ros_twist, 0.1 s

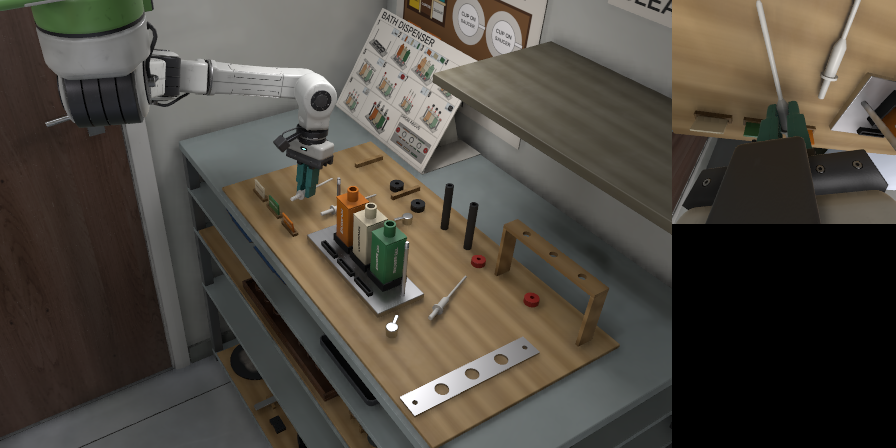R 752 195 63, -17 -7 -98, 41 -91 0, 13. Base. Camera 154 -934 950, 41 68 -61, 86 -51 0

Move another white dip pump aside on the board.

twist: {linear: {x: 0.087, y: 0.118, z: -0.030}, angular: {x: 0.15, y: -0.26, z: 0.60}}
gripper: {position: 0.007}
cmd_vel: {linear: {x: 0.000, y: 0.000}, angular: {z: 0.00}}
